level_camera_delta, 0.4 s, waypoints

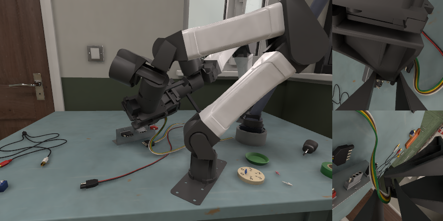R -26 161 540, -85 43 -31, -2 -62 -79, 20. L -36 157 530, -27 72 64, 53 66 -53, 31. Camera 262, 1 25 97, 100 -2 0

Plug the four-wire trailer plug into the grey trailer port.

R500499499500499500480 L500500500500500500490
